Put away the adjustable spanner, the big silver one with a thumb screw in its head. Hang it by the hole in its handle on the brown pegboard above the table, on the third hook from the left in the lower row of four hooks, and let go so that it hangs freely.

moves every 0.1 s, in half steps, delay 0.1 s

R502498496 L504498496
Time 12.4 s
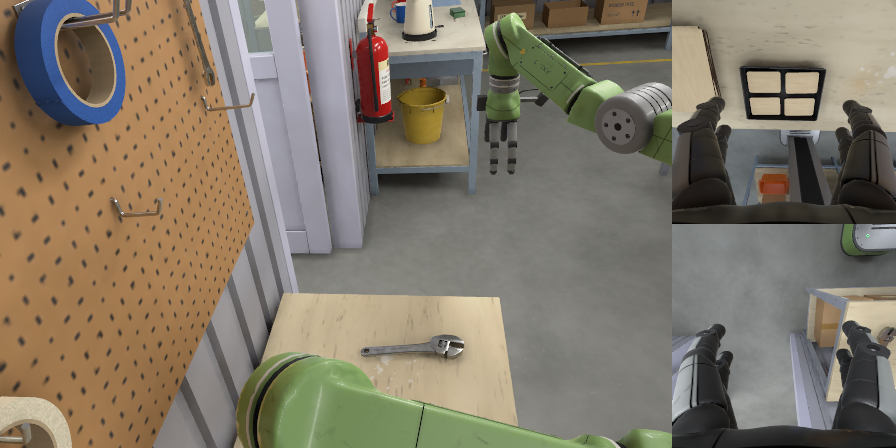C536 R575650512500600500486500401126t518426647i518574647m482574647r482426647e612603446 L487639300500600500514500599126t518574647i518426647m482426647r482574647e563593289

R498498494500496500500t500506500i500494500m500494500r500506500
R493502490500490500500t500512500i500489500m500489500r500511500
R481506481500476500500t500511500i500489500m500489500r500511500
R466514472500462500500t500509499i500489499m500489499r500511499 L502500498
R452518463500448500500t500506500i500489500m500489500r500511500
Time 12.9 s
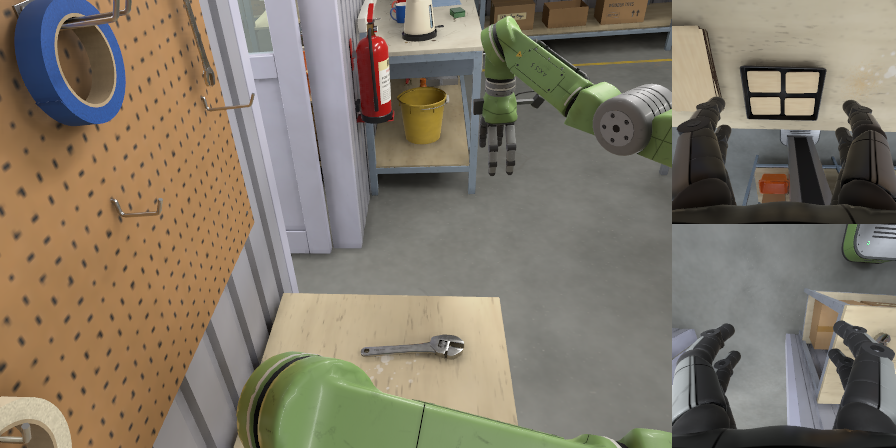C536 R571652509500600500501500400106t518439647i518561647m482561647r482439647e610604444 L487639300500600500514500599126t518574647i518426647m482426647r482574647e562593289

R447522457500438498500t500505500i500489500m500489500r500511500
R443524452500432498500t500506500i500488500m500488500r500512500
R443526450500432500500t500507500i500489500m500489500r500511500
R443524448500432500500t500508500i500489500m500489500r500511500
R445524447500432500500t500508500i500488500m500488500r500512500
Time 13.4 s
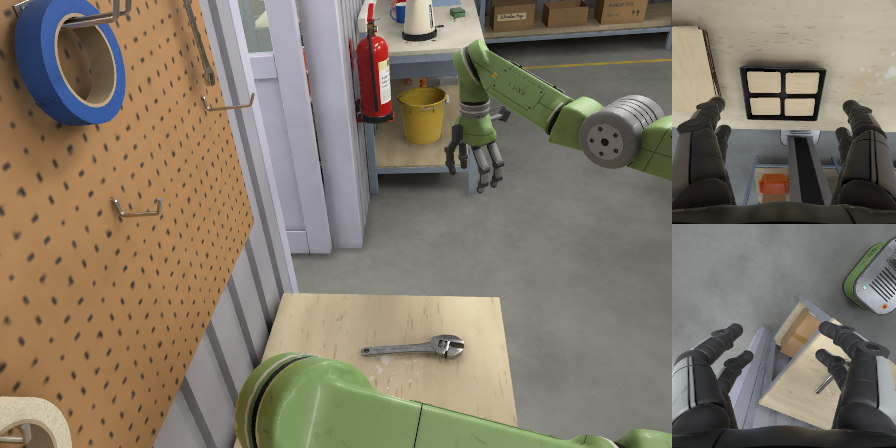C536 R555659499502600500556499417079t518449647i518544647m482544647r482456647e602606438 L487640300500600500514500599126t518574647i518426647m482426647r482574647e562593289

R445524445500432500500t500508500i500488500m500488500r500512500
R447526443498434500500t500509500i500488500m500488500r500512500
R447524443498434502500t500509500i500495500m500495500r500505500
R450524441500432502500t500510500i500495500m500495500r500505500
R452526439500432502500t500511500
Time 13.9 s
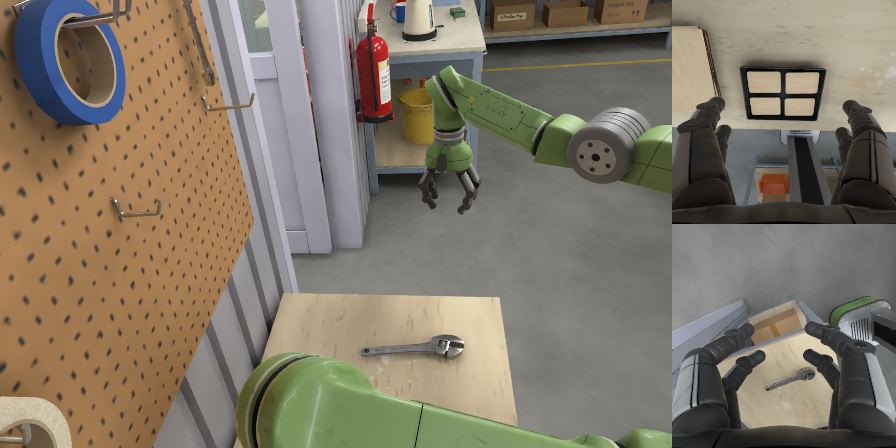C536 R541666485502600500593498464053t518463647i518531647m482531647r482469647e595608431 L487640300500600500514500599126t518574647i518426647m482426647r482574647e562593289

R454524437500432500500t500506499i500488497m500488497r500512497
R456524435498434500500t500502500i500499500m500499500r500501500
R456524433500432500500t500503499i500497499m500497499r500503499
R458524431500432502500t500502500i500505501m500505501r500495501
R460526431498434502500
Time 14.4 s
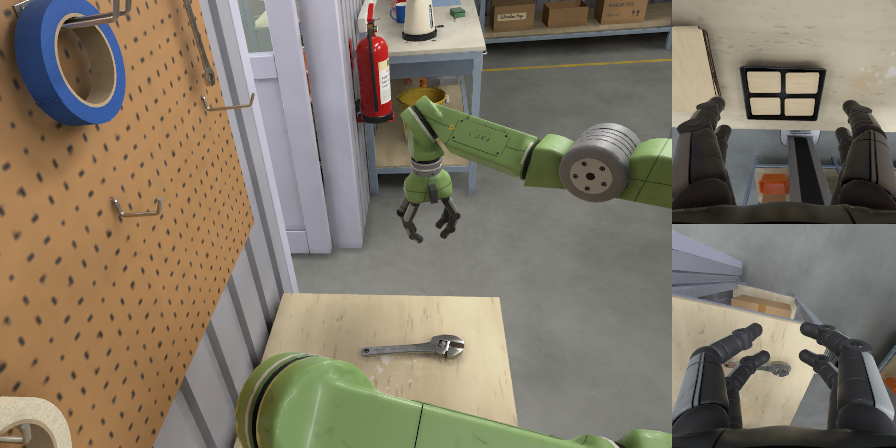C536 R528673469502600501597498523040t518470646i518526646m482526646r482474646e589610422 L487640300500600500514500599126t518574647i518426647m482426647r482574647e563593289

R462526432498434502500
R464524428500432500500
R466524426500432500500
R466524426500434502500
R468524426498434502500
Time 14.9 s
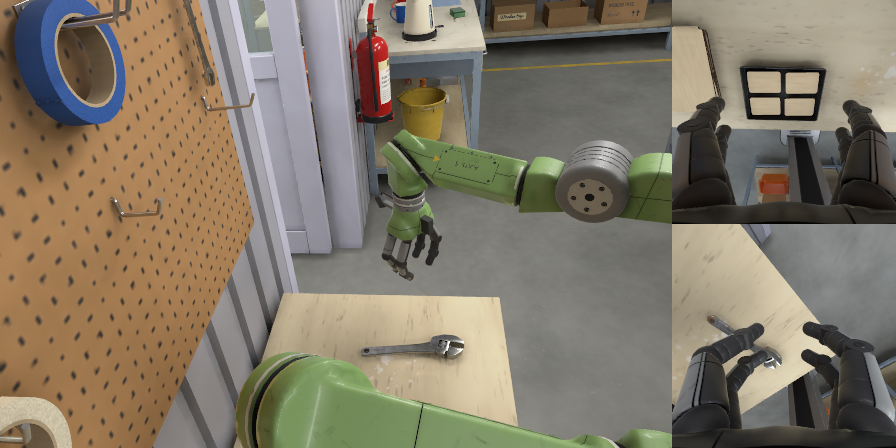C536 R517680452501600501567498574042t518471646i518529646m482529646r482471646e584612414 L487640300500600500514500599126t518574647i518426647m482426647r482574647e563593289

R473526424498432502500
R474524426498436502500
R478524429498440502500
R484516441500448502500
R489514451500458502500
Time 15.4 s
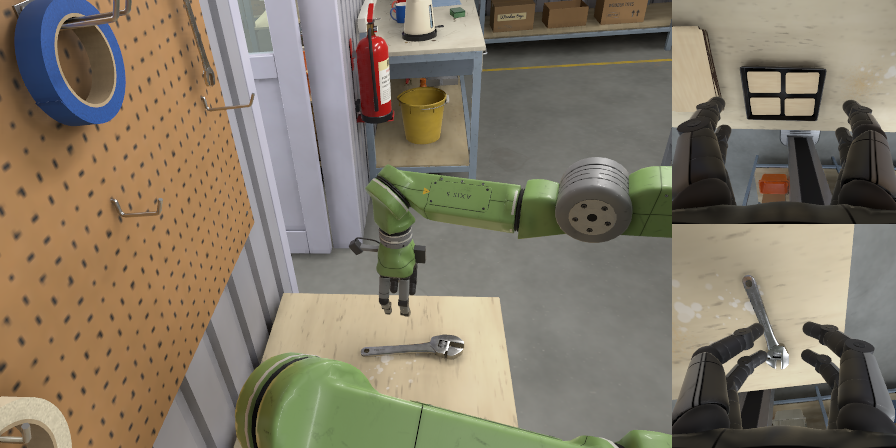C536 R510686435501600500519500598042t518471646i518529646m482529646r482471646e581614405 L487640300500600500514500599126t518574647i518426647m482426647r482574647e563593289

R494510464500470502500
R497506476500482500500
R501502486500490500500
hold
hold
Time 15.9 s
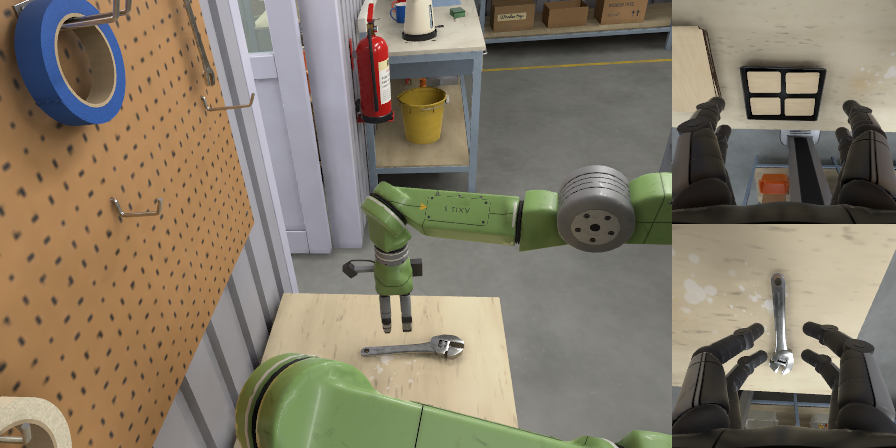C536 R508688429500600500502500600042t518471646i518529646m482529646r482471646e580615402 L487640300500600500514500599126t518574647i518426647m482426647r482574647e563593289

hold
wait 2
R506496498
R508494496
hold
hold
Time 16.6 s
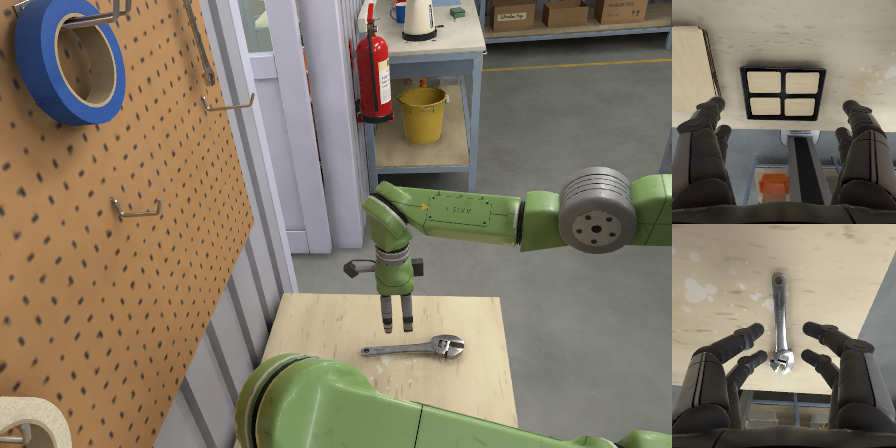C536 R509688429500600500503500600042t518471646i518529646m482529646r482471646e581615402 L487640300500600500514500599126t518574647i518426647m482426647r482574647e563593289

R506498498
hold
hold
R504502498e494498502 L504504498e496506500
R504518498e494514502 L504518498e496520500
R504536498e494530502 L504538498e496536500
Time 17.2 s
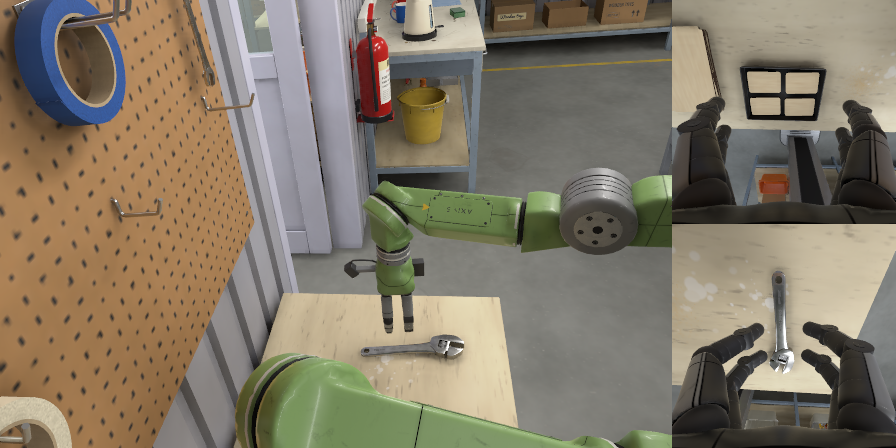C536 R509689429500600500503500600042t518471646i518529646m482529646r482471646e581617402 L487640300500600500514500599126t518574647i518426647m482426647r482574647e563594289

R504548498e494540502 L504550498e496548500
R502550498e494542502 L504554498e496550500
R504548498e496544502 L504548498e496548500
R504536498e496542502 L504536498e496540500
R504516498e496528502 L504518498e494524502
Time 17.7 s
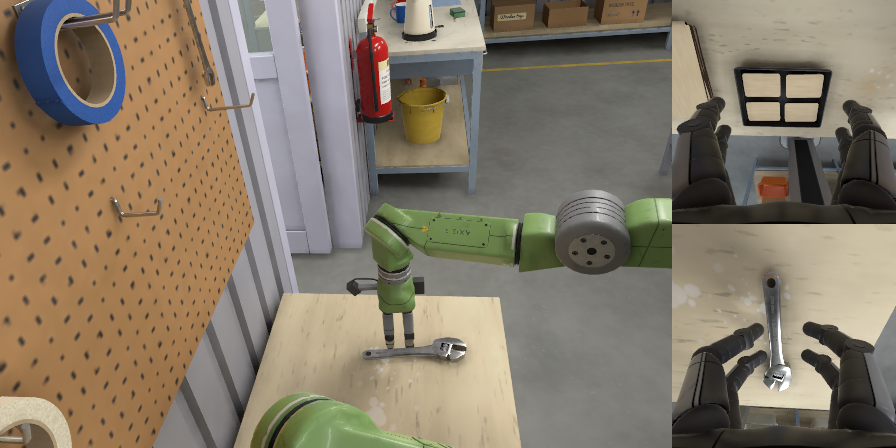C536 R509702429500600500503500600042t518471646i518529646m482529646r482471646e581628402 L487653300500600500514500599126t518574647i518426647m482426647r482574647e563607289

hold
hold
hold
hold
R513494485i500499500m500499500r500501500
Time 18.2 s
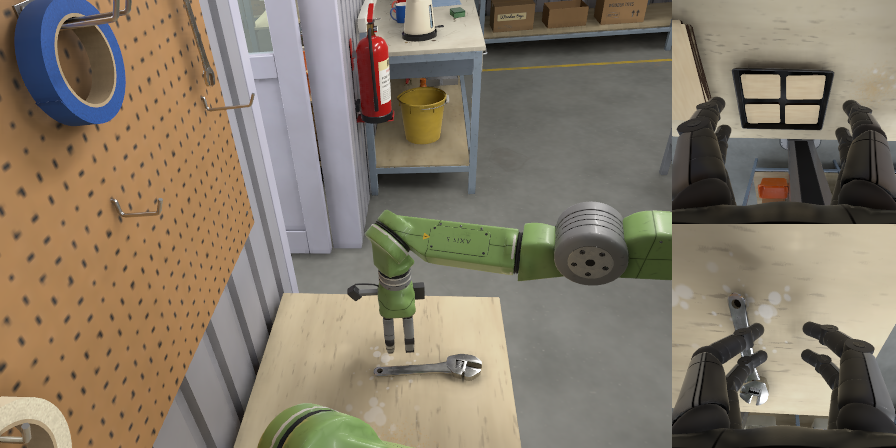C536 R509703429500600500503500600042t518471646i518529646m482529646r482471646e581630402 L487654300500600500514500599126t518574647i518426647m482426647r482574647e563608289

R524488467
R538492442t500507499i500489498m500489498r500511498
R546500429t500501500i500498500m500498500r500502500
R544514435t500504500i500494499m500494499r500506499
R531520454t500512497i500484495m500484495r500516495
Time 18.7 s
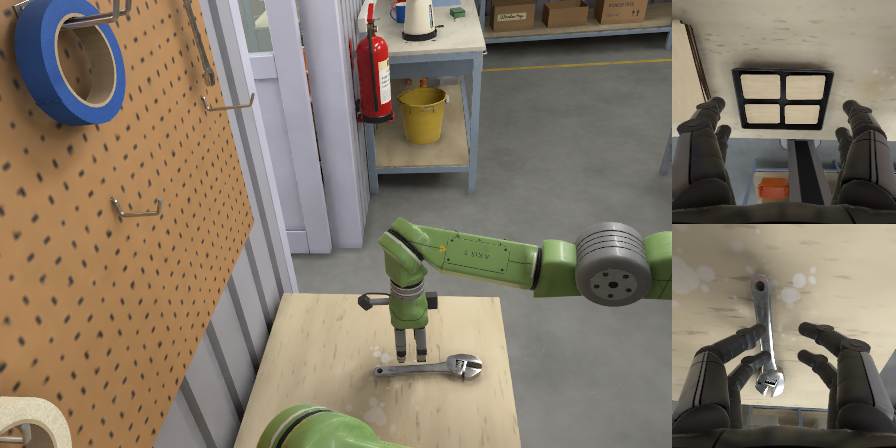C536 R516702418500600500503500600033t518474646i518523646m482523646r482476646e592640394 L487654300500600500514500599126t518574647i518426647m482426647r482574647e563608289

R515526477t500501501i500502501m500502501r500498501
R506528492
R502526498
R502518500
R504512498t500499500
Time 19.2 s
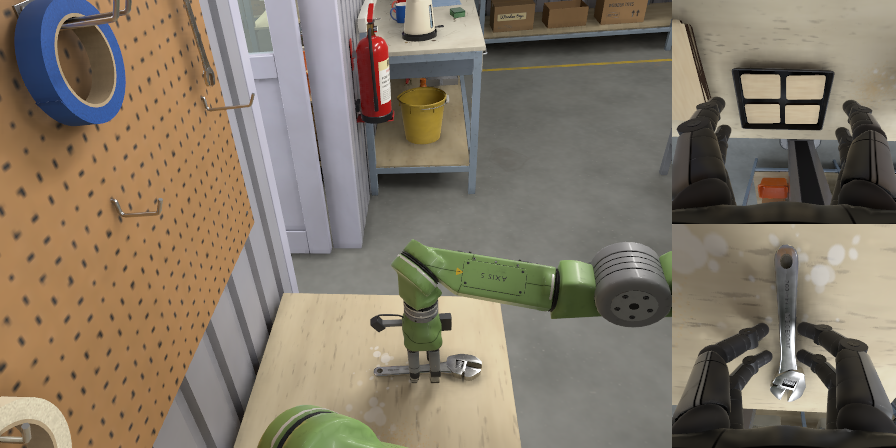C536 R518709413500600500503500600033t518475647i518524647m482524647r482475647e593643392 L487655300500600500514500599126t518574647i518426647m482426647r482574647e562608289

R504506498
R504506498
hold
hold
Rt500503500i500497500m500497500r500502500
Rt500505500i500495500m500495500r500505500
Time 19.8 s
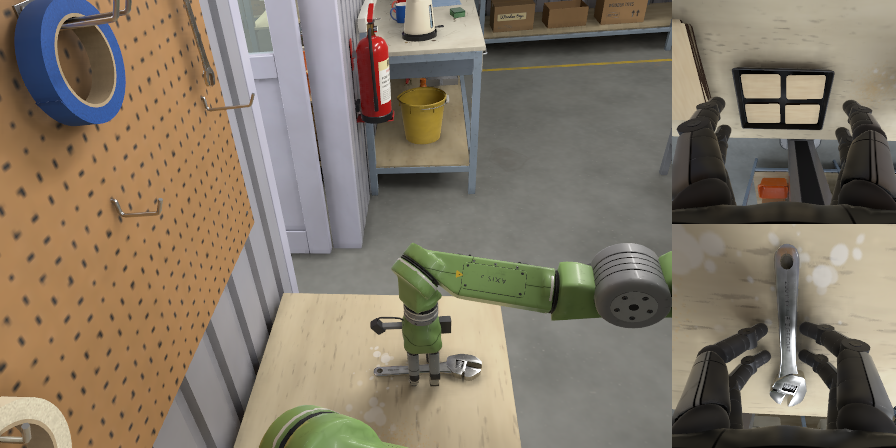C536 R518709413500600500503500600034t518475647i518525647m482525647r482475646e593643392 L487655300500600500514500599126t518574647i518426647m482426647r482574647e562608289

Rt500505500
Rt500505500i500495500m500495500r500505500
Rt500505500i500495500m500495500r500505500
Rt500505500i500495500m500495500
Rt500505500i500495500m500495500r500504500
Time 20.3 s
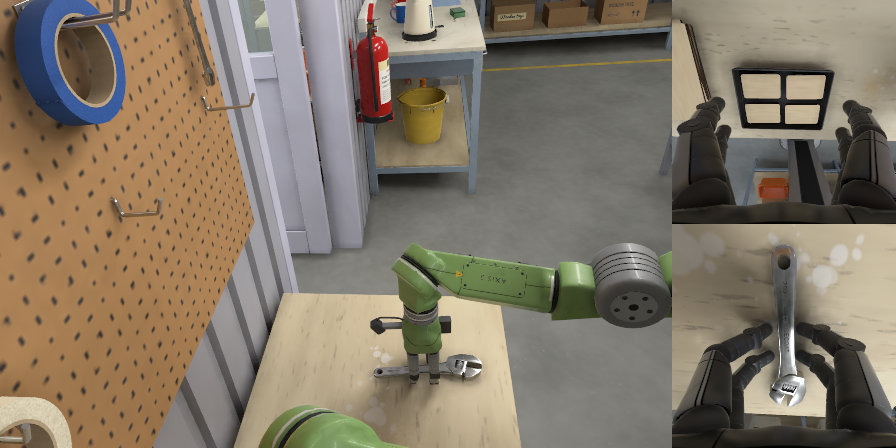C536 R518709413500600500503500600022t518482647i518520647m482520647r482482646e593643392 L487654300500600500514500599126t518574647i518426647m482426647r482574647e562608289

Rt500505500i500495500m500495500r500504500
Rt500501500i500499500m500500499r500504500
Rt500502499i500498499m500498499r500501500
Rt500511495i500484494m500485494r500513494
Rt500520491i500471486m500471487r500526487
Rt500527486i500462479m500463480r500534480
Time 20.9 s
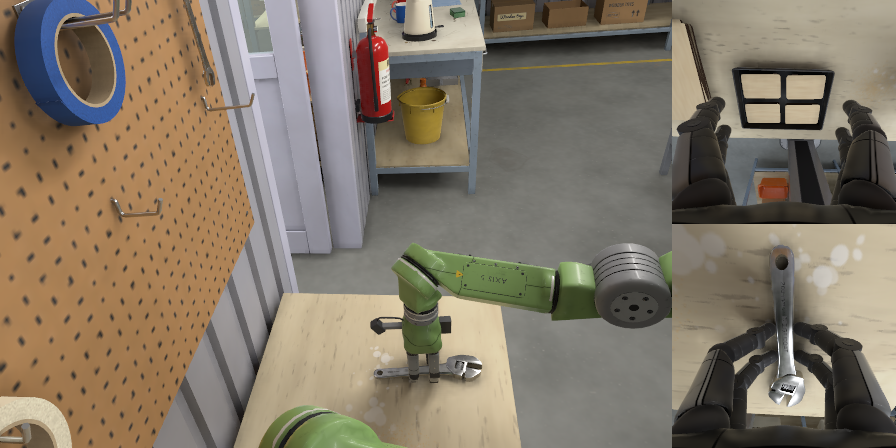C536 R518709413500600500503500600016t518485646i518517646m482517646r482486646e593644392 L487655300500600500514500599126t518574647i518426647m482426647r482574647e562608289

R504498500i500464480
R504492500
R506490500t500522489i500469483m500468483r500530483
R504486498i500469482m500470482r500531482
R504476498
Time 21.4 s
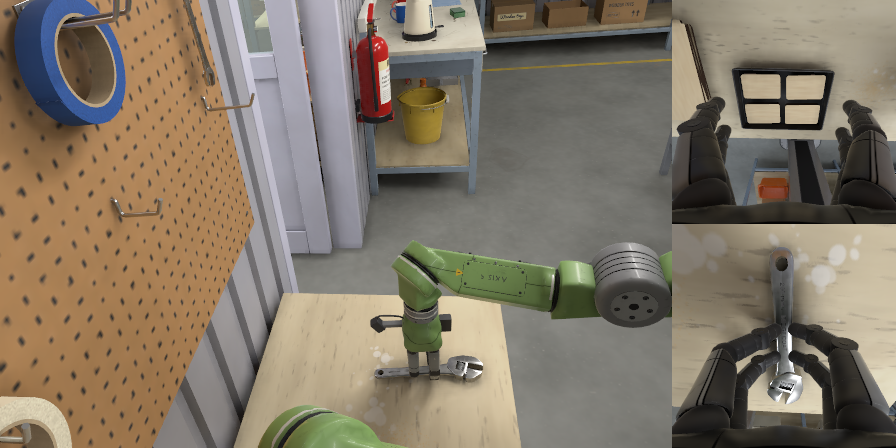C536 R519708413500600500503500600006t518490645i518513645m482512645r482488645e593643392 L487655300500600500514500599126t518574647i518426647m482426647r482574647e562608289

R502468498
R504468498
R502472500
R502482500
hold
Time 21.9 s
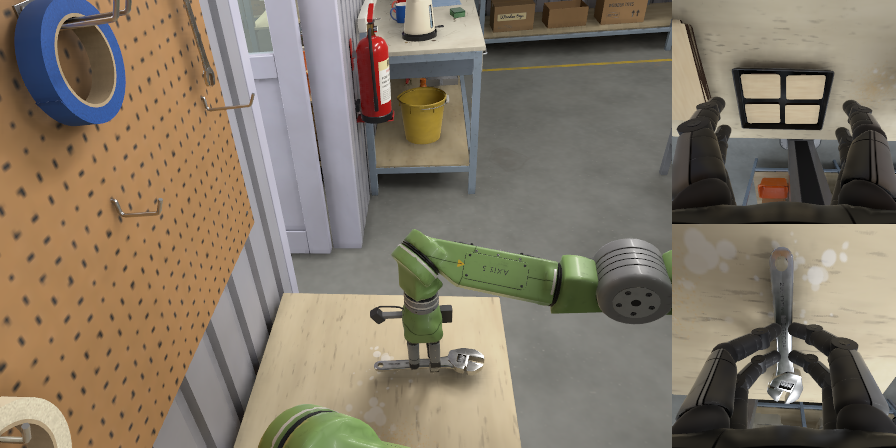C536 R519702413500600500503500600006t518490645i518513645m482512645r482488645e594641392 L487655300500600500514500599126t518574647i518426647m482426647r482574647e563608289

hold
R502496498
hold
hold
hold
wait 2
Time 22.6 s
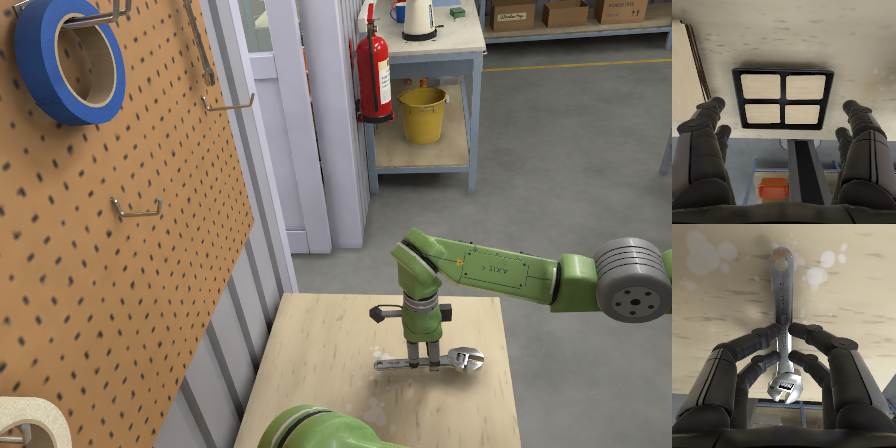C536 R518702413500600500503500600006t518490645i518513645m482512645r482488645e593641392 L487655300500600500514500599126t518574647i518426647m482426647r482574647e563608289

R502492498 L504494500
R502480498e494478502 L504482500e496484500
R502464498e494460502 L504466498e496466500
R502450500e494446502 L504450498e496450500
R504442500e494444502 L506442498e496444500
R504434500e494442502 L506436498e496440500
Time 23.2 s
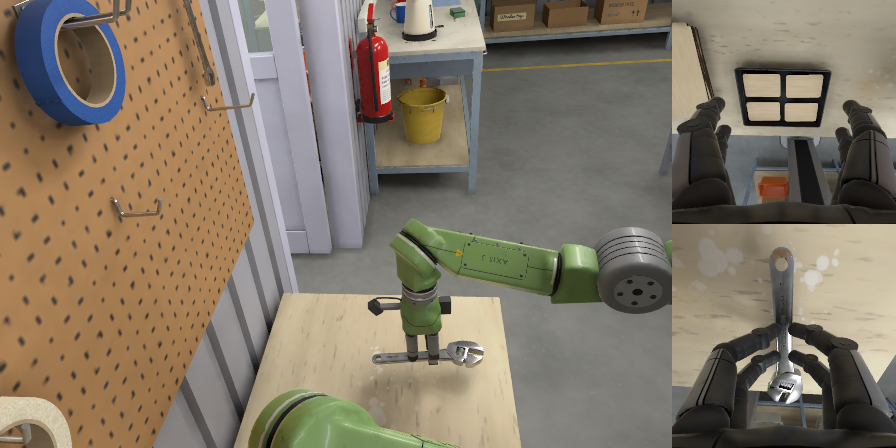C536 R518694413500600500503500600006t518490645i518513645m482512645r482488645e593632392 L487647300500600500514500599126t518574647i518426647m482426647r482574647e563599289

R504440498e494444502 L504442498e494446500
R504448498e494448502 L504450498e494450500
R502450498e494450502 L504452498e496452500
R502454498e494452502 L504458498e496456500
R502468498e494458502 L504470498e496466500
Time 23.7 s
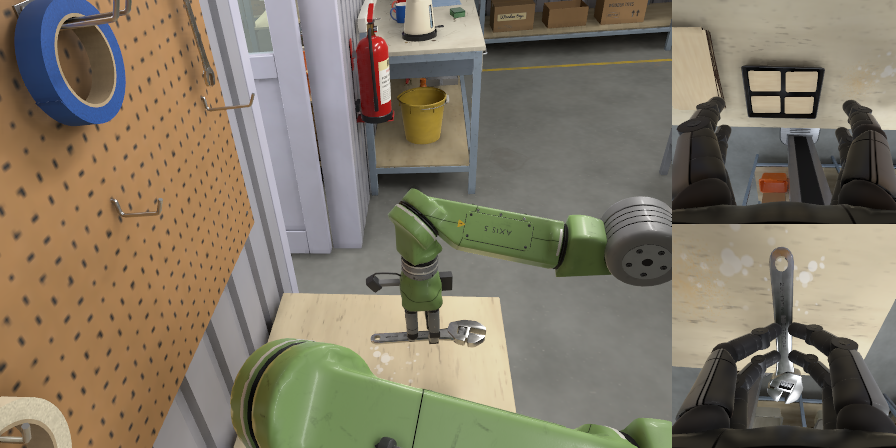C536 R518680413500600500503500600006t518490645i518513645m482512645r482488645e593619392 L487633300500600500514500599126t518574647i518426647m482426647r482574647e563586289

R504484498 L504486498
hold
hold
hold
hold
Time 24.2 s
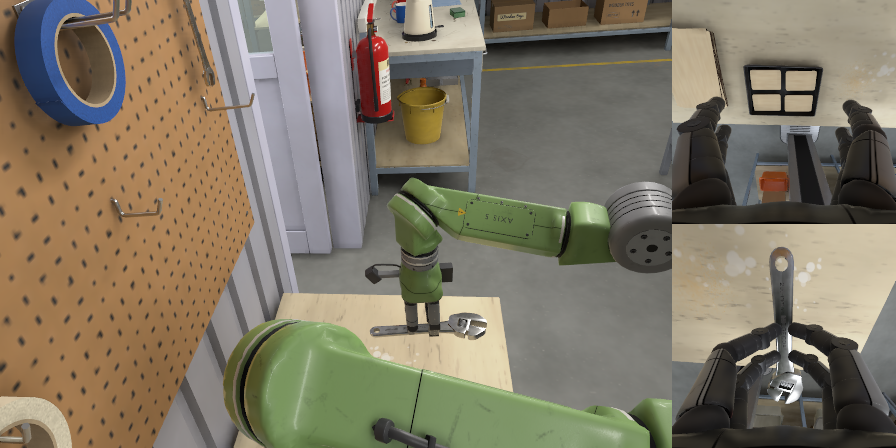C536 R518678413500600500503500600006t518490645i518513645m482512645r482488645e593617392 L487631300500600500514500599126t518574647i518426647m482426647r482574647e563584289

R494488498500500502500
R484476495502502504500
R465456490504502508500
R451442487505502512500
R435422482507502516500
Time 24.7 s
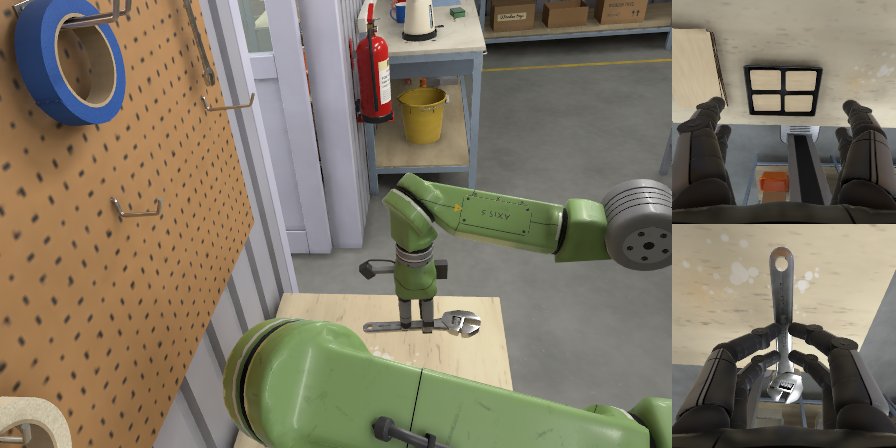C536 R513673412496600502504499600006t518490645i518513645m482512645r482488645e590613392 L487631300500600500514500599126t518574647i518426647m482426647r482574647e563584289

R431412476507502518500
R430404472507502520500
R434402470505502520500
R438398468503504520500
R442398466503504522500
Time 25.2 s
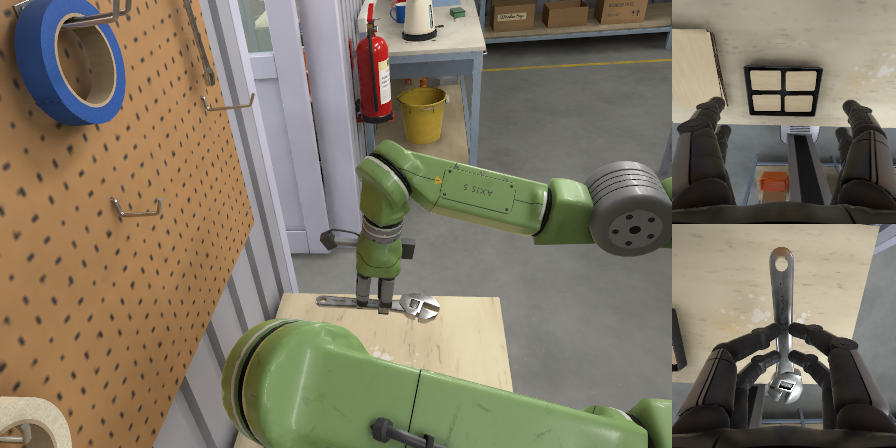C536 R494651407480598507506494600006t518490645i518513645m482512645r482488645e581602388 L487631300500600500514500599126t518574647i518426647m482426647r482574647e563584289

R446398465503502522500
R448396463503502520500
R452394461503502520500
R456394459501502522500
R463394458499502522500
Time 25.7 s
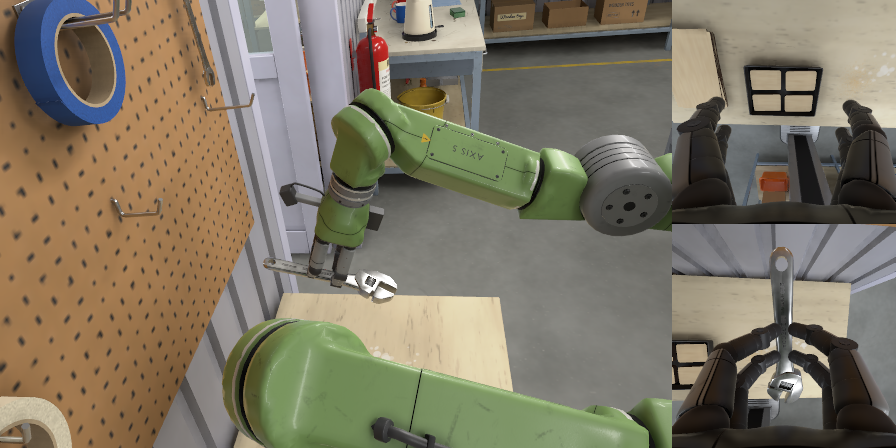C536 R479625398463592510510493599006t518490645i518513645m482512645r482488645e575590383 L487631300500600500514500599126t518574647i518426647m482426647r482574647e563584289

R467390458499502522500
R471390456499502520500
R473392456499502520500
R479398457497502520500
R486408463497502518500
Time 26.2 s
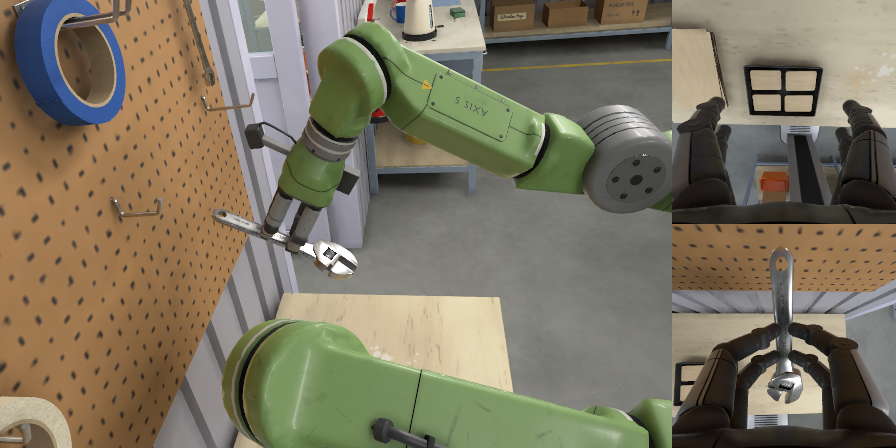C536 R469598387447584511513496599006t518490645i518513645m482512645r482488645e572577378 L487631300500600500514500599126t518574647i518426647m482426647r482574647e563584289

R492420469497500514500
R494432474497500512500
R497446478497500510500
R499456484500500508500
R503470490500500506500
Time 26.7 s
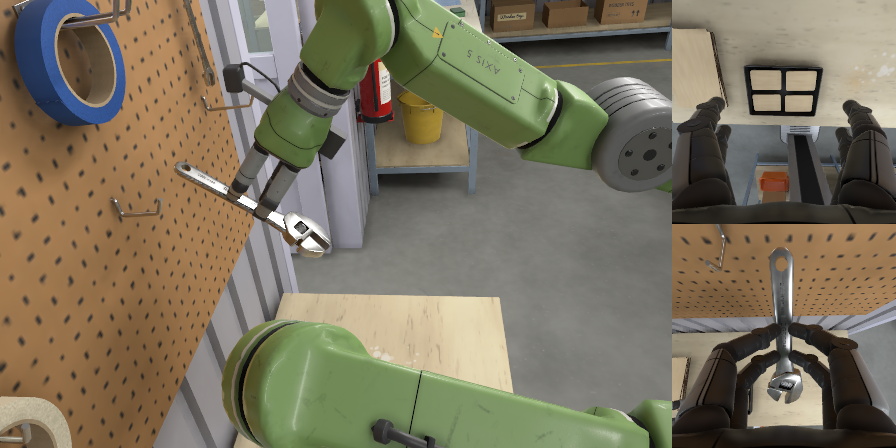C536 R465580379438578509514499599006t518490645i518513645m482512645r482488645e571569375 L487631300500600500514500599126t518574647i518426647m482426647r482574647e563584289

R504480494
hold
hold
hold
hold
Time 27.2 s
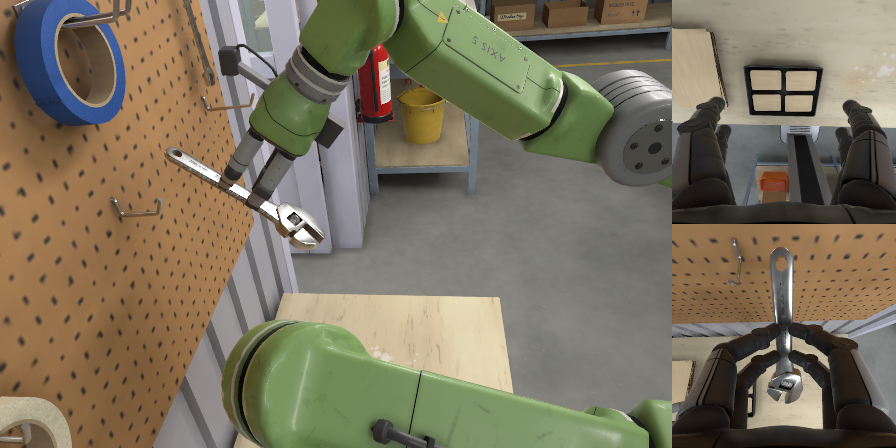C536 R465577378437577509514500599006t518490645i518513645m482512645r482488645e571568374 L487631300500600500514500599126t518574647i518426647m482426647r482574647e563584289

hold
R508496502
hold
R506498502
hold
hold
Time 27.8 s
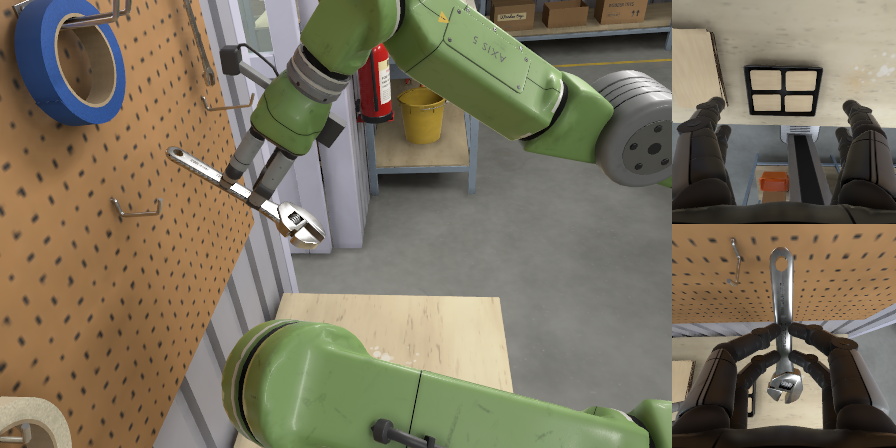C536 R465577379437577509514500599006t518490645i518513645m482512645r482488645e571569375 L487631300500600500514500599126t518574647i518426647m482426647r482574647e563584289

R506498492
R507500484
R508502472
R508502466
R508504460
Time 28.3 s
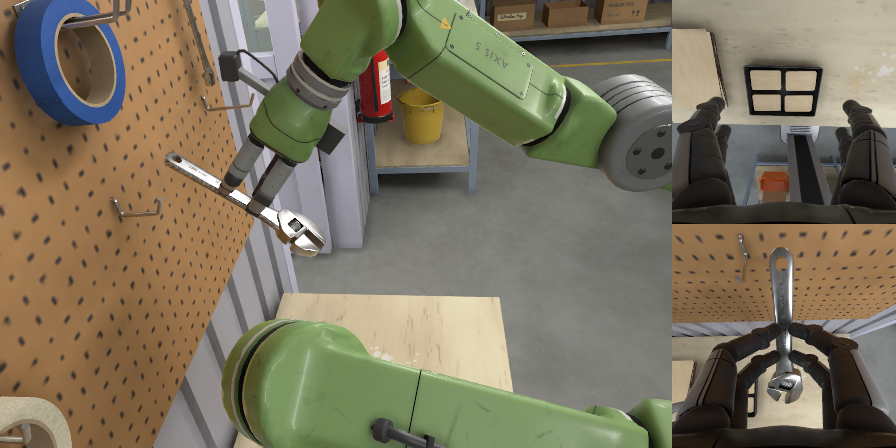C536 R465578374437577509514500599006t518490645i518513645m482512645r482488645e572570372 L487631300500600500514500599126t518574647i518426647m482426647r482574647e563584289

R506504460
R506504462
R506502468
R507502476
R507500484
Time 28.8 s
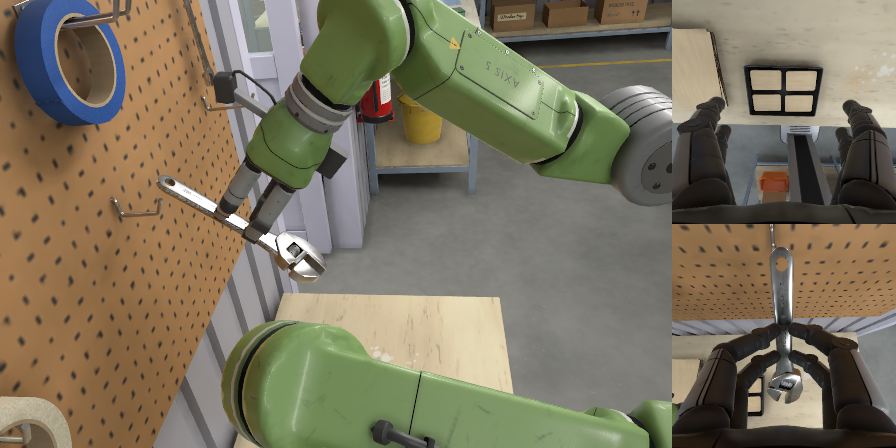C536 R465580365437577509514500599006t518490645i518513645m482512645r482488645e572570367 L487631300500600500514500599126t518574647i518426647m482426647r482574647e563584289

R507498490
R504498494
hold
hold
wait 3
R498506502
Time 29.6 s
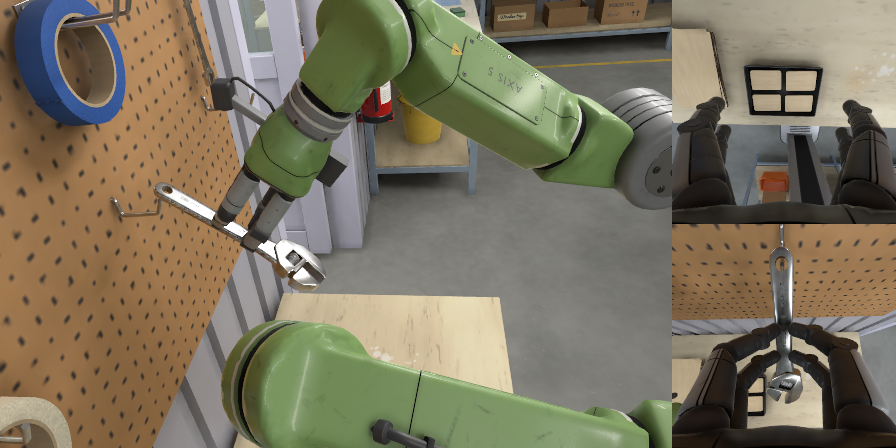C536 R465580363437577509514500599006t518490645i518513645m482512645r482488645e572570366 L487631300500600500514500599126t518574647i518426647m482426647r482574647e563584289

R490512503
R490514503
R494508504
R498510502
R500508502
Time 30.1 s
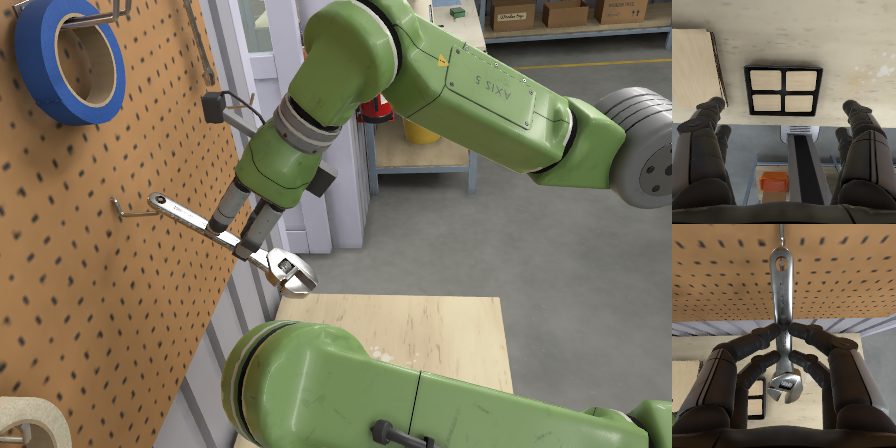C536 R462584364437577509514500599006t518490645i518513645m482512645r482488645e571570367 L487631300500600500514500599126t518574647i518426647m482426647r482574647e563584289

R500510502500500502500
R498510504500500504500
R496516504501500516500
R492524504504500530500
R488528503504500538500
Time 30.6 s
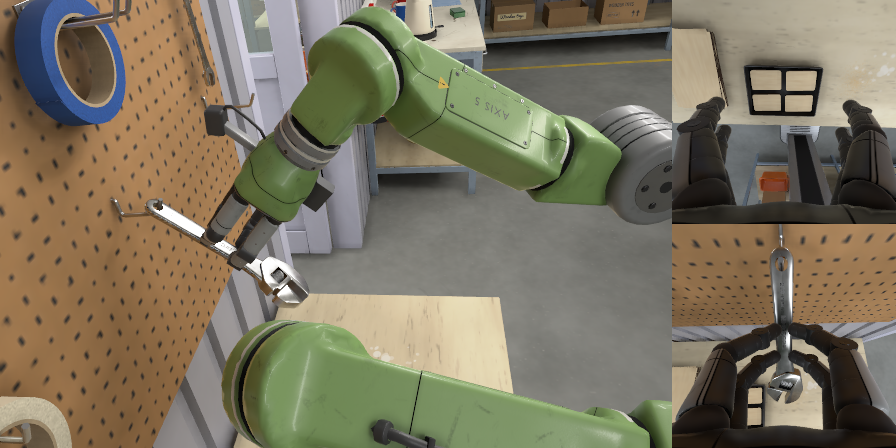C536 R459588364429570510514500599006t518490645i518513645m482512645r482488645e572581367 L487631300500600500514500599126t518574647i518426647m482426647r482574647e563584289

R486524503504500538500
R484520503506500538500
R484522503506500540500
R482520503506500540500
R480518503506500540500
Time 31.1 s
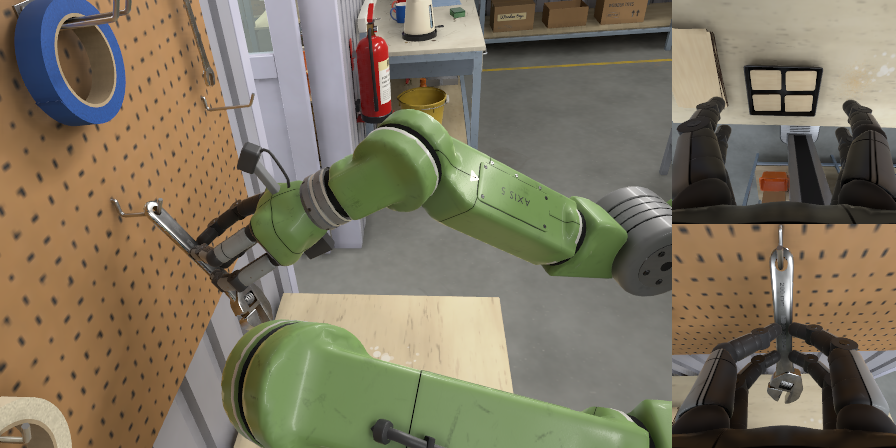C536 R453593365410541513514500599006t518490645i518513645m482512645r482488645e578604366 L487631300500600500514500599126t518574647i518426647m482426647r482574647e563584289

R478514505506500538500
R476514505504500536500
R474510506504500534500
R476508505504500530500
R480504505503500522500
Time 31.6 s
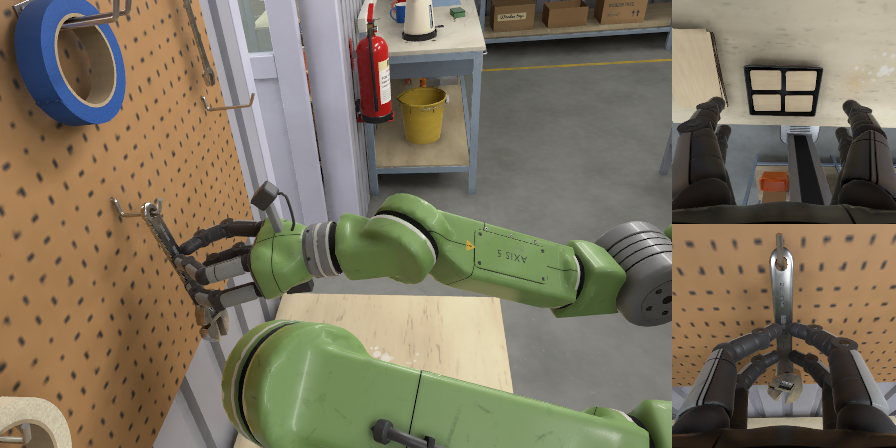C536 R446596366402512514514500599006t518490645i518513645m482512645r482488645e580614367 L487631300500600500514500599126t518574647i518426647m482426647r482574647e563584289

R484504503501500516500
R488502501501500510500
R494504502502500506500
hold
hold
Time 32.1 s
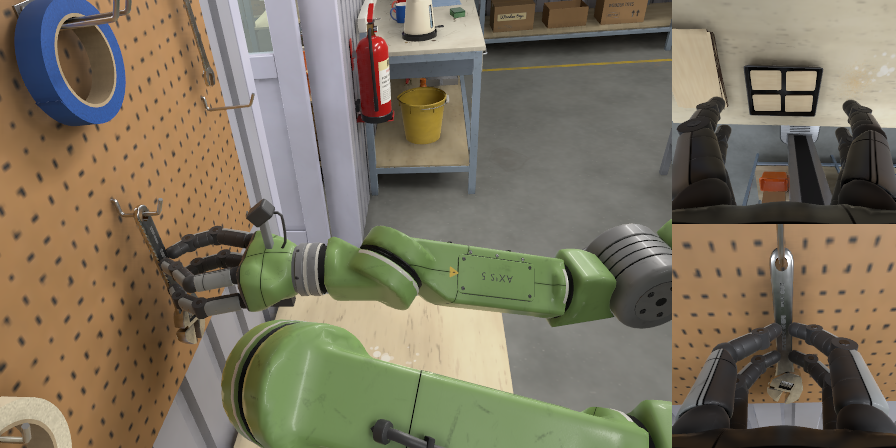C536 R442598367401503514514500599006t518490645i518513645m482512645r482488645e579614367 L487631300500600500514500599126t518574647i518426647m482426647r482574647e563584289

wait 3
R502500502
hold
hold
R504500502
hold
Rt500520489m500470482
Rt500512493i500478488m500479489r500522488
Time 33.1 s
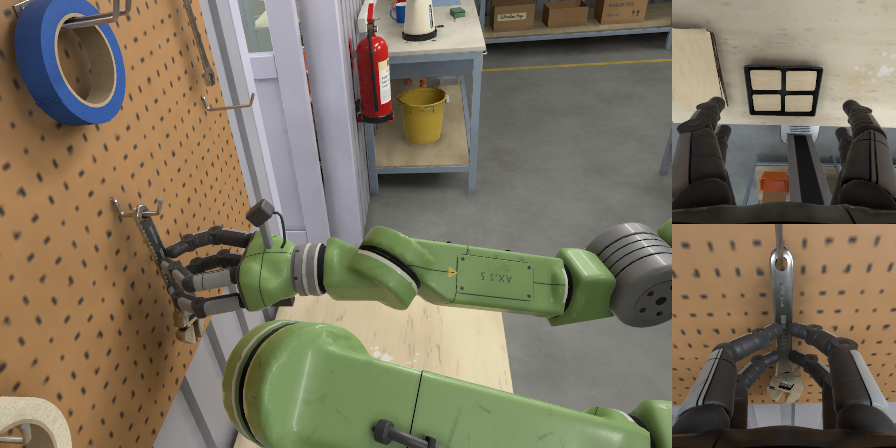C536 R442598367401503514514500599006t518490645i518513645m482512645r482488645e579614367 L487631300500600500514500599126t518574647i518426647m482426647r482574647e563584289

Rt500497499i500497497m500497497r500503497
Rt500486502i500511501m500511501r500489501
Rt500484502i500514502m500514502r500486501
Ri500514503m500515503r500486502
Rt500495500i500507501m500507501r500493501
Rt500499500i500502500m500502500r500498500
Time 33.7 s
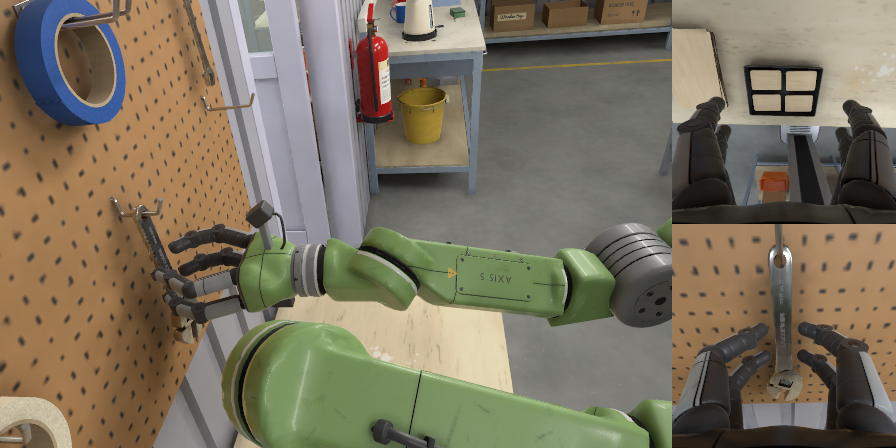C536 R442598367401503514514500599035t518474646i518525647m482526647r482474646e579614367 L487631300500600500514500599126t518574647i518426647m482426647r482574647e563584289

Rt500497500i500503500m500503500r500497500
R512498501t500491500i500508500m500508500r500492500
R522498499t500486500i500514500m500514500r500486500
R542498497t500483500i500517500m500517500r500483500
R561496494
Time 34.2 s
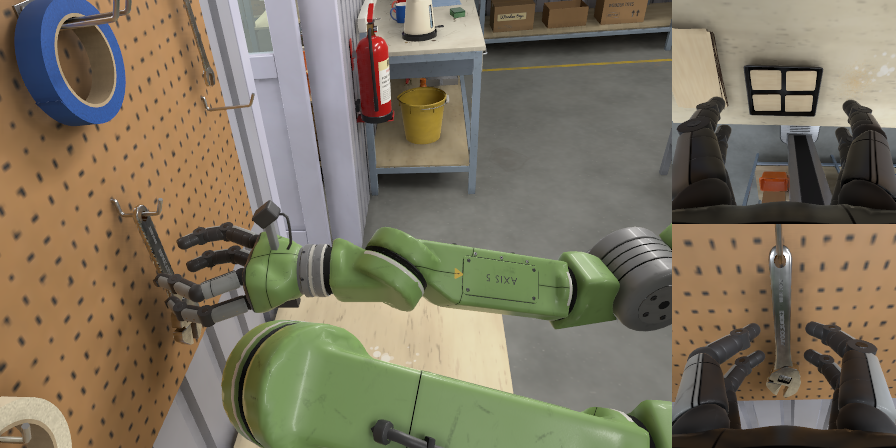C536 R445598366401503514514500599060t518461646i518537647m482538647r482462647e582618367 L487631300500600500514500599126t518574647i518426647m482426647r482574647e563584289

R581498491i500508500r500492500
R593496490
R597496490
R593496492
R575498493
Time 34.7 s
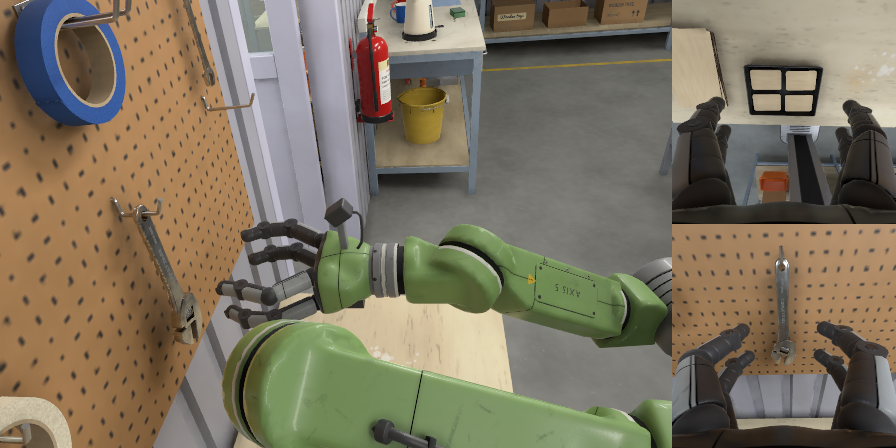C536 R467598363401503514514500599074t518454646i518545647m482545646r482455647e597631367 L487631300500600500514500599126t518574647i518426647m482426647r482574647e563584289

R552500495
R528500498
hold
hold
R502498500
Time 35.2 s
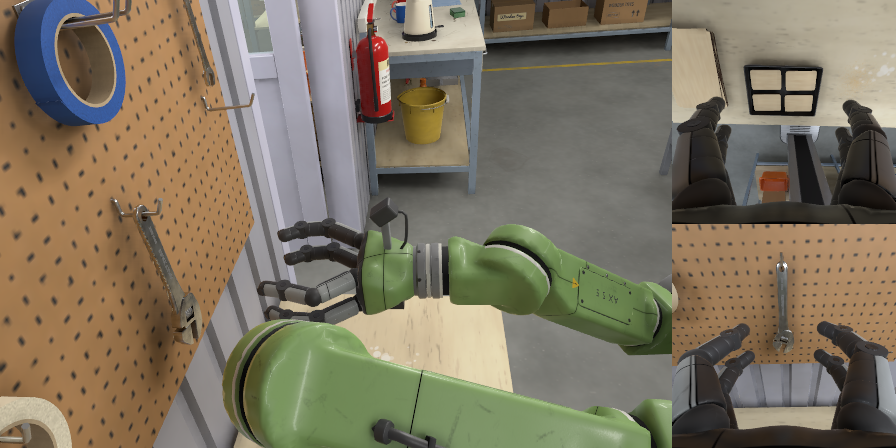C536 R474598362401503514514500599075t518454646i518545647m482545646r482455647e602634367 L487631300500600500514500599126t518574647i518426647m482426647r482574647e562584289

hold
hold
R504496500
hold
hold
R502498500
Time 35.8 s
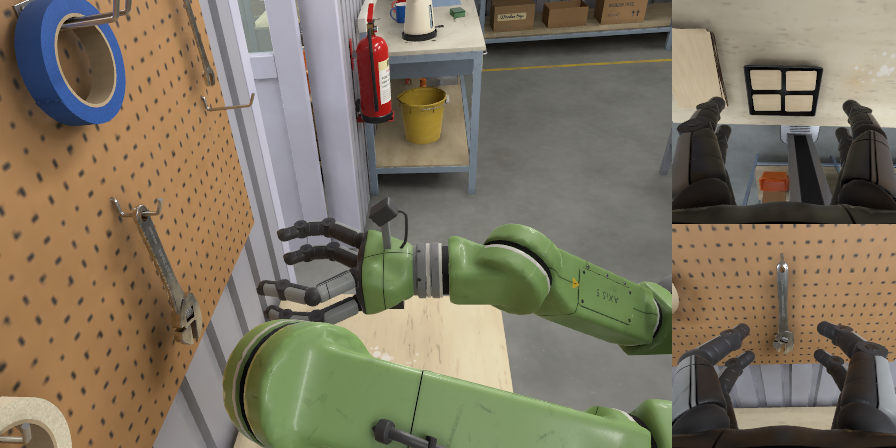C536 R474598362401503514514500599075t518454646i518545647m482545646r482455647e602634367 L487631300500600500514500599126t518574647i518426647m482426647r482574647e563584289

hold
hold
R504498500
hold
hold
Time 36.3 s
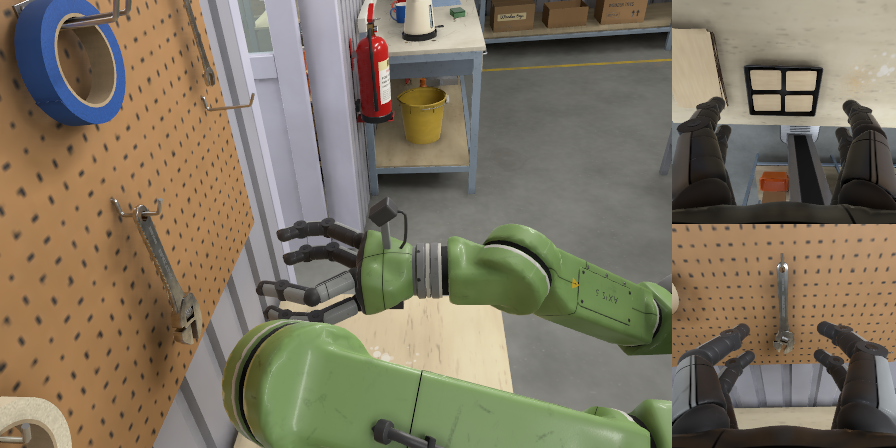C536 R474598362401503514514500599075t518454646i518545647m482545646r482455647e602634367 L487631300500600500514500599126t518574647i518426647m482426647r482574647e563584289

hold
hold
hold
hold
hold
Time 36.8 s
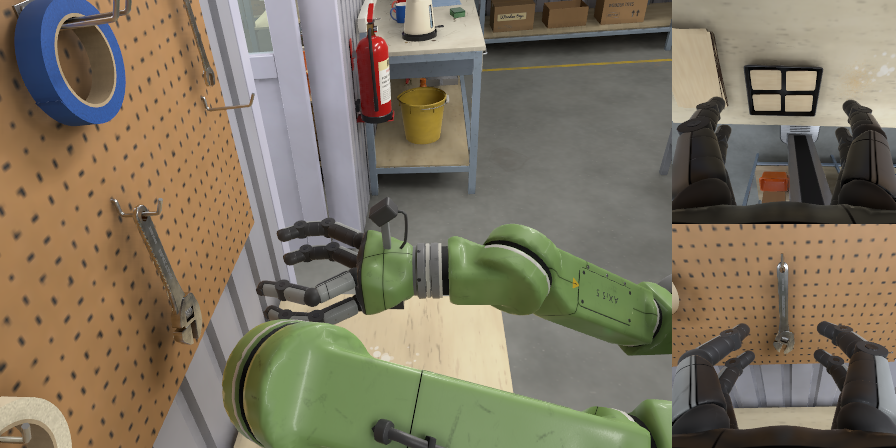C536 R474598362401503514514500599075t518454646i518545647m482545646r482455647e602634367 L487631300500600500514500599126t518574647i518426647m482426647r482574647e563584289

done
